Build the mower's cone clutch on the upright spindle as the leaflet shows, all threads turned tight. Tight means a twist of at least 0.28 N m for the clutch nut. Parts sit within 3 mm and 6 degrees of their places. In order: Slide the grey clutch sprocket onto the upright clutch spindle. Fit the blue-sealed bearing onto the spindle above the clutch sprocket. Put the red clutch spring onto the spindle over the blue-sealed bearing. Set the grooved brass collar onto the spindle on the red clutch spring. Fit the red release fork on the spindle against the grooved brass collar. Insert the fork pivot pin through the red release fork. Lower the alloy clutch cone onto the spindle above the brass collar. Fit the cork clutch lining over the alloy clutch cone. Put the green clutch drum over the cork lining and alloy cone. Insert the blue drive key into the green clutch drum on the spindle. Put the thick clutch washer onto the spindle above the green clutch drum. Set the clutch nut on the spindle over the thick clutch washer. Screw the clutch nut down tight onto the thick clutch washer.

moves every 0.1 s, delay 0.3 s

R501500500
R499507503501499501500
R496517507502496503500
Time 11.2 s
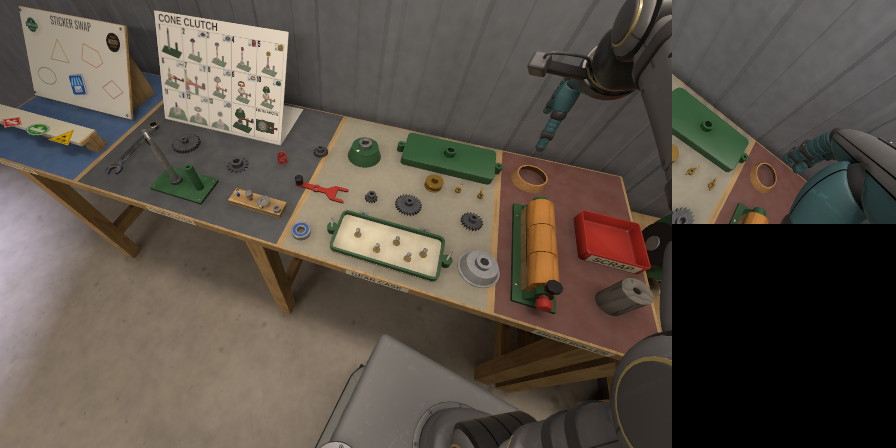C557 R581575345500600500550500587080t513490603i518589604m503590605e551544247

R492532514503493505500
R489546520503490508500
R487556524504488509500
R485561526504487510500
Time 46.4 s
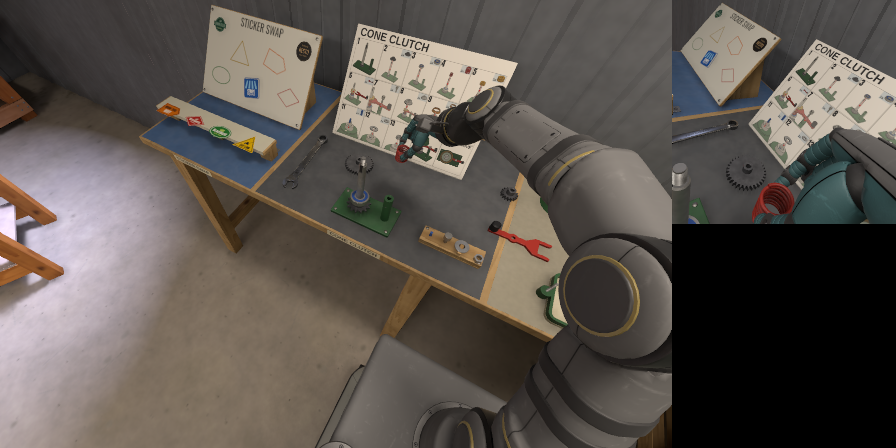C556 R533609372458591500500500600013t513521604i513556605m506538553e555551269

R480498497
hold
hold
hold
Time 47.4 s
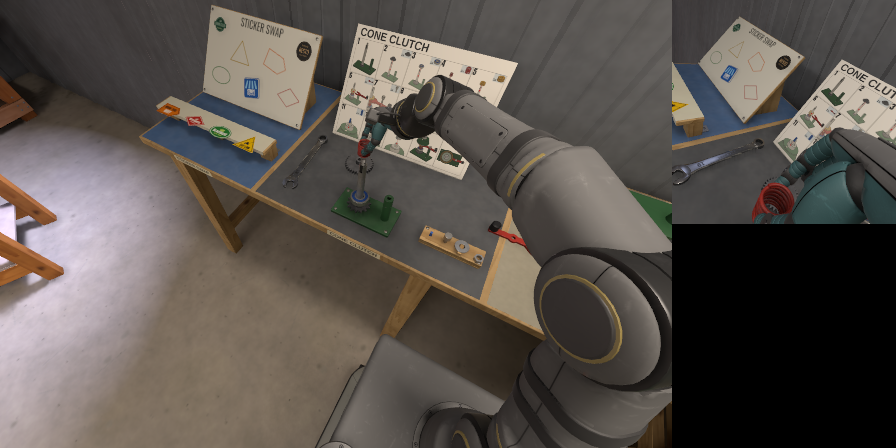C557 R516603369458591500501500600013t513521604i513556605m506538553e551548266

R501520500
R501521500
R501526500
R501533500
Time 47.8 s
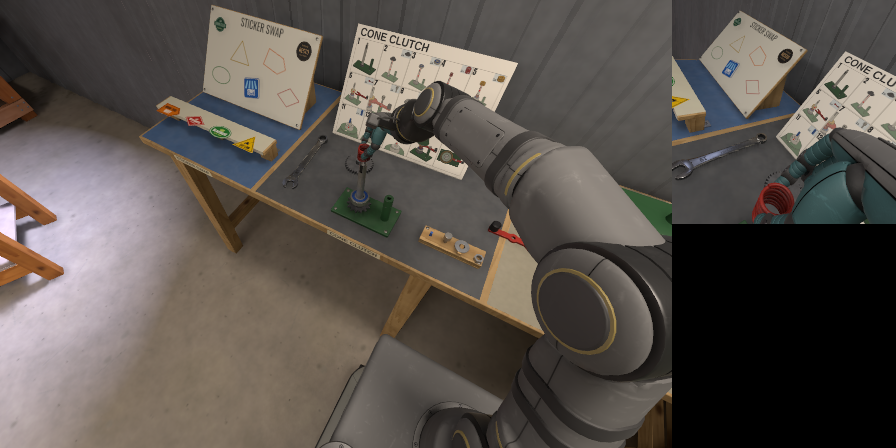C557 R516607369457590498501503600013t513521604i513556605m506538553e552549268

R501542500t502511498
R501548500
R501548499
R502543499
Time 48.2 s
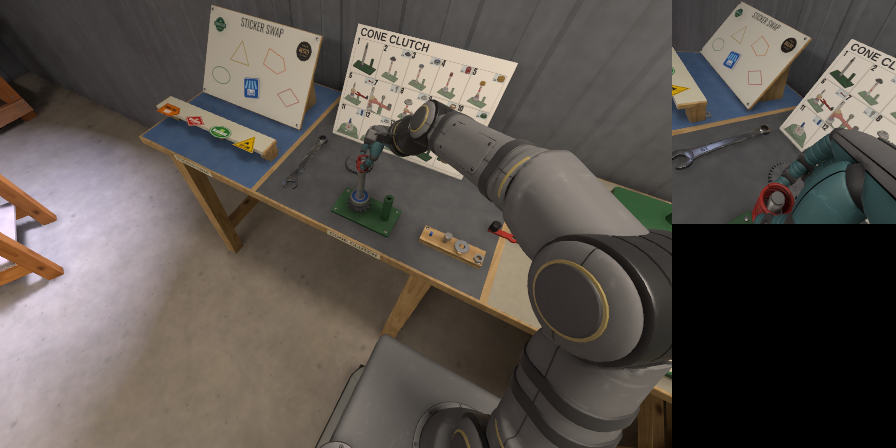C557 R516615369457590498501503600013t513521604i513556605m506538553e552550270

R501535499
R501526500
R501517500
R501509500
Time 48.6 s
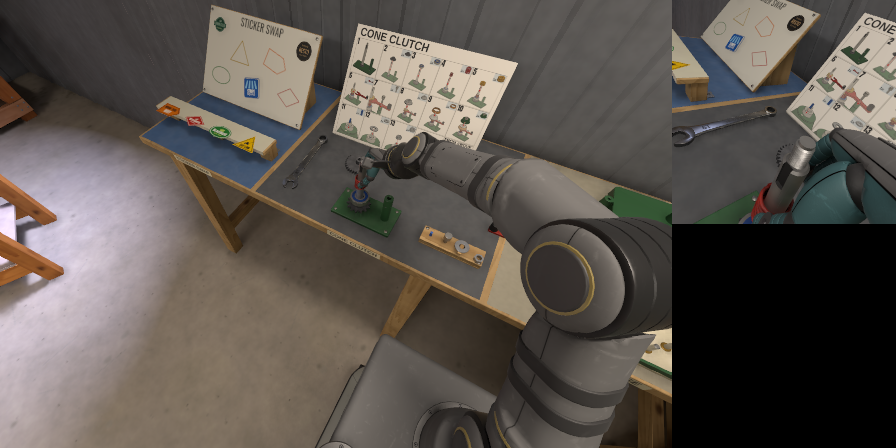C556 R514632370457590497500503600013t513521605i513556605m506538553e553555276

hold
hold
hold
Rt500506499i500494499
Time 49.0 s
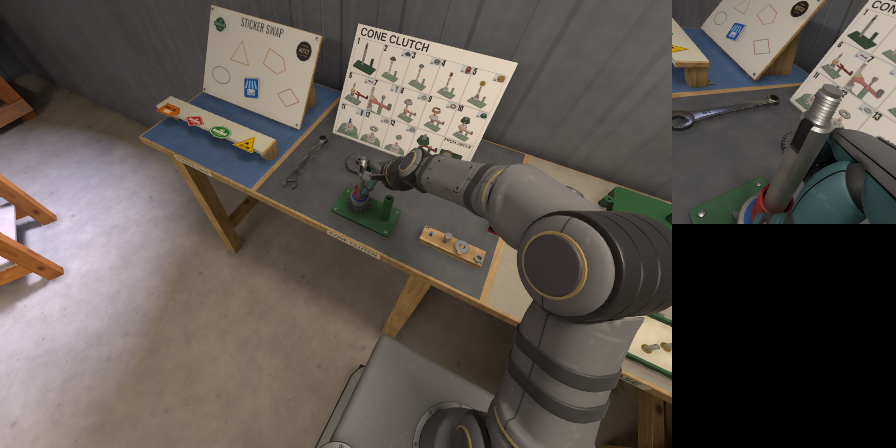C556 R514639370457590497500503600013t513521605i513556605m506538553e554557279

Rt500501500i500500501
Rt500499500i500501500
Rt500498500i500501500
Rt500498500i500502499
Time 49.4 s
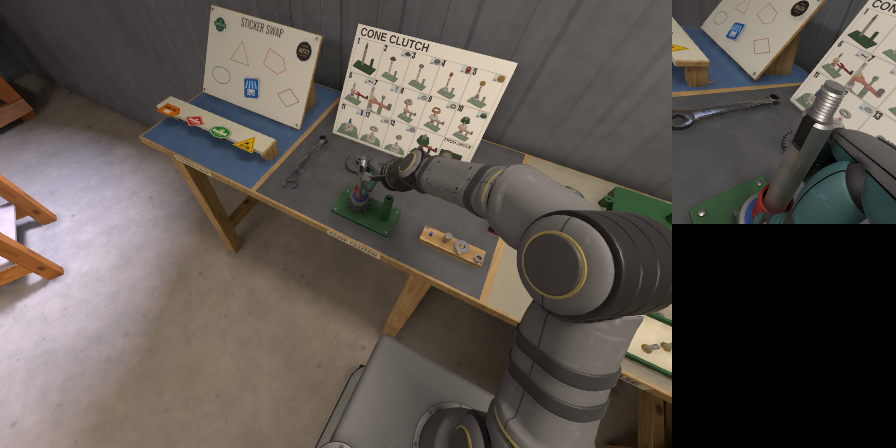C557 R516638369457590498501503600013t513521605i513556605m506538553e556556279

Rt500497500i500503500
Rt500493500i500509500m500499503
Rt500488500i500513500m500500505
Rt500485500i500516500m500500505
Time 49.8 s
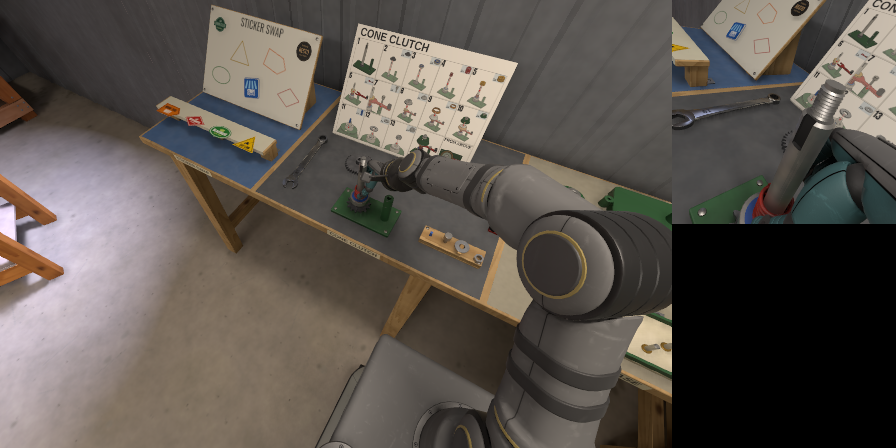C556 R514640370457590497500503600017t513519605i513558606m506538553e554557280

Rm500500505
Rm500500504
Rm500499504
hold
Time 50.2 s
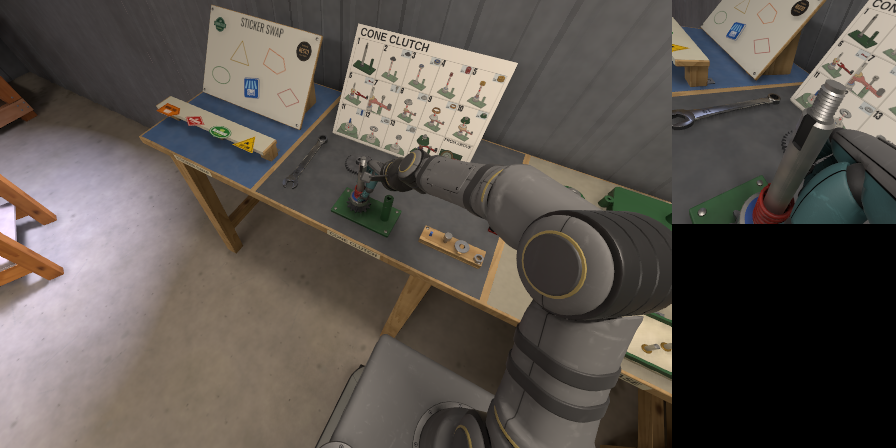C556 R514640370457590497500503600036t513506605i513573606m506538557e554557280

hold
R502496499500501500500
R504489499500502500500
R512483497500505500500t499500500
R525478493500509500500
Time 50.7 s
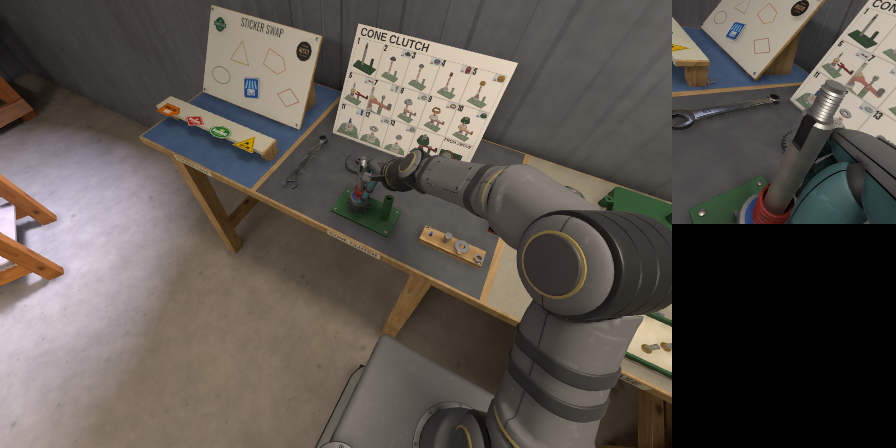C556 R514640370457590497500503600042t513502605i513576606m506536562e554557280

R541478488500513500500
R555480483501516500500
R564484480500518500500
R570488479500518500500
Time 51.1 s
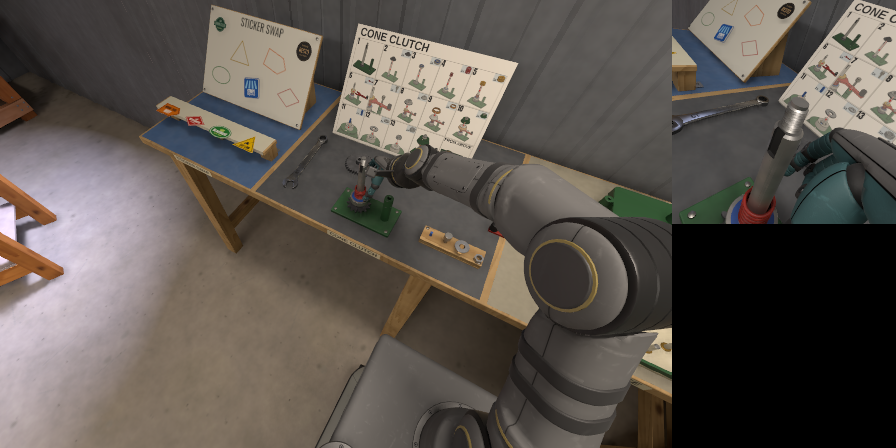C556 R519634369457590500507503600042t513501605i513576606m506536562e554555276

R572491478500518500500
R572494478500517499500
R572496478500517499500
R572498479500517499500
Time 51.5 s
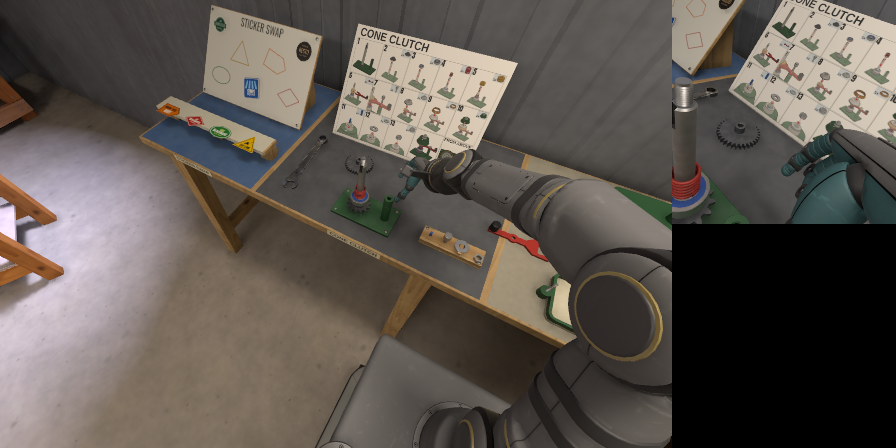C557 R541628362458590510527502596042t512501605i513576606m506536562e557548265

R573500480500517500500
R573501481500517500500
R572503481499517500500
R572504481499517499500
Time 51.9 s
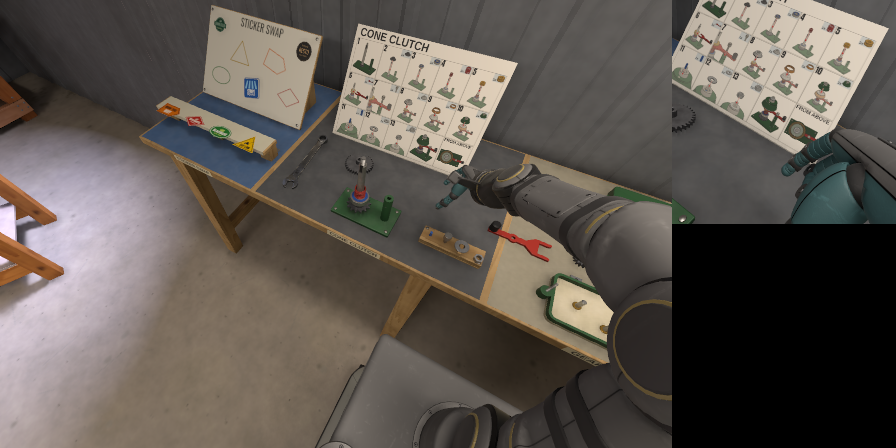C557 R565626356461590518545502589042t512501605i513576606m506536562e559545257

R573505482500517499500
R573506482500517499500
R573507482500517499500
R573507482500517499500
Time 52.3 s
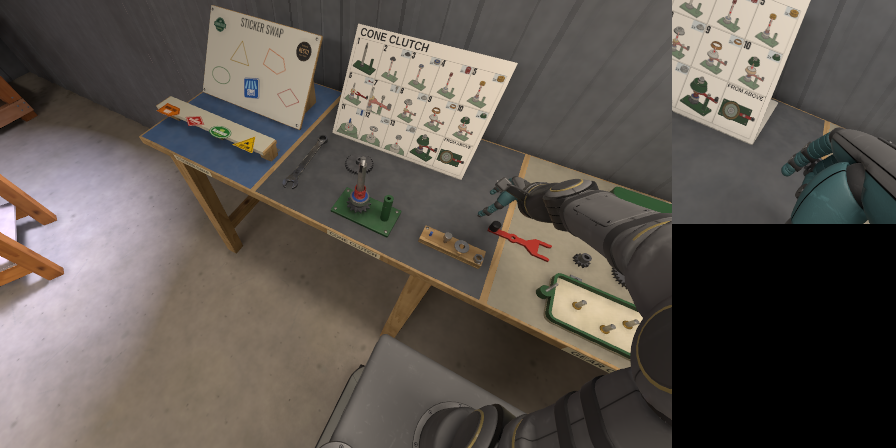C557 R588627350465590525561502579042t512501605i513576606m506536562e562545255

R572507481500517499500
R572507481500517499500
R571507481500517500500
R572508481500518500500
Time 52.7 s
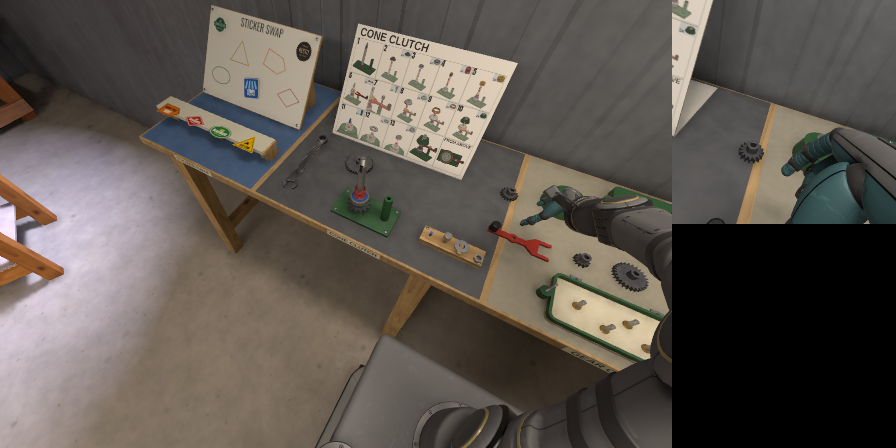C557 R612629344471591531575501566042t512501605i513576606m506536562e567546256

R571509481500518499500
R571510480500518499500
R571511480500519499500
R571512480500519499500
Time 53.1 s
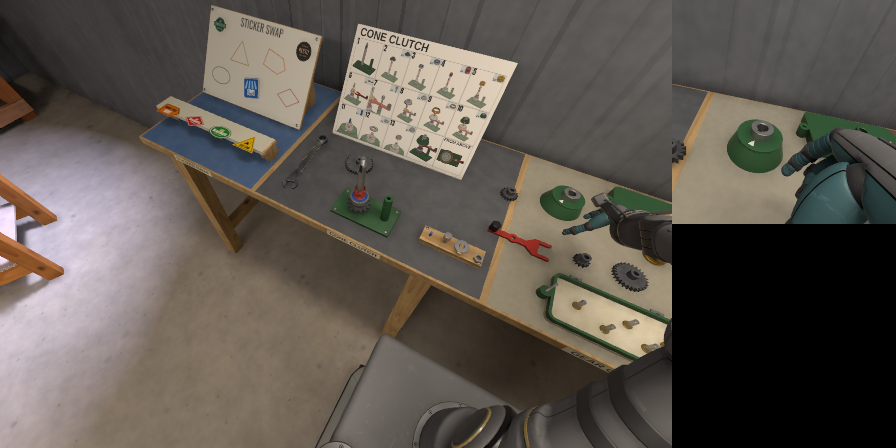C557 R635632338477591536586502551042t512501605i513576606m506536562e574550259

R570513481500519499500e523526522
R570514481501520499500
R568514483501520499500
R565515484501520499500
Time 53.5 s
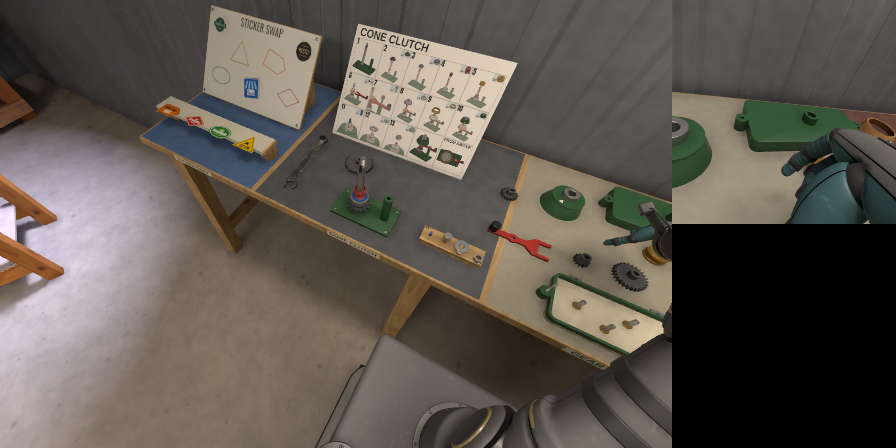C556 R656637333485591539595501532042t512501605i513576606m506536562e581558265

R555515488500518499500
R541514493500514499500
R526510497500510499500
R513506499
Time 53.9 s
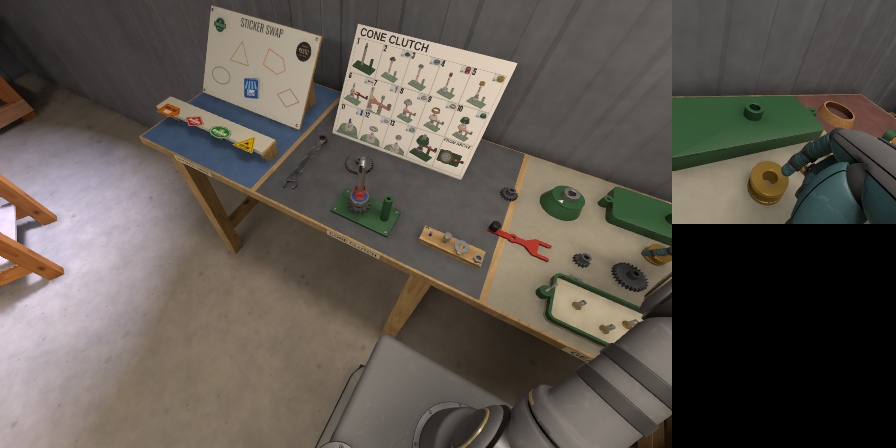C556 R679642328495590542599501511042t512501605i513576606m506536562e589568272

hold
hold
hold
hold
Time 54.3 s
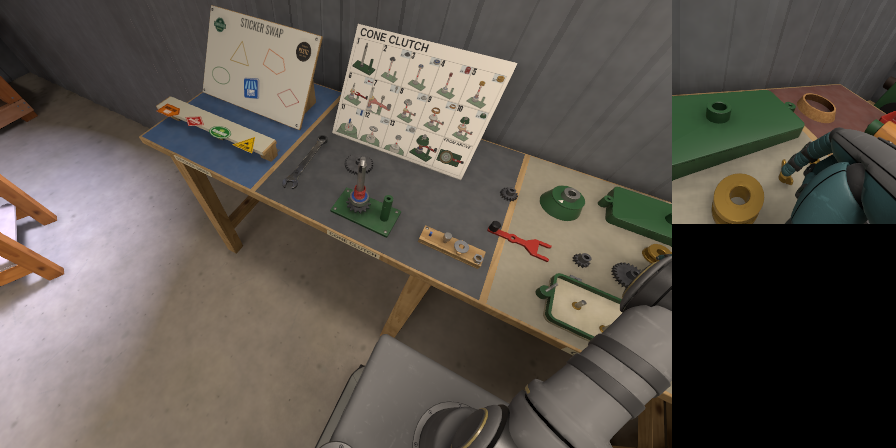C556 R688645326500591542600500500042t512501605i513576606m506536562e593577277

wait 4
R503507506
R506515512
R507522516
R506524516
R504522514
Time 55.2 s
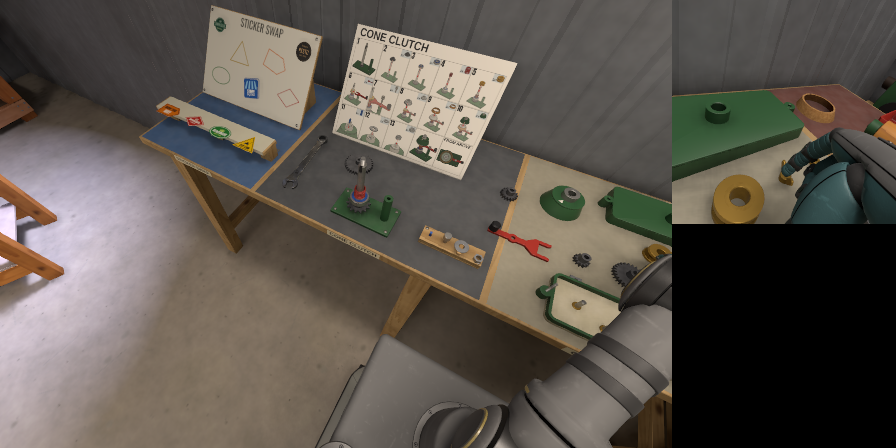C556 R688646327500590543600500499042t512501605i513576606m506536562e593578277

R502518511
R500511507
R500506504
hold
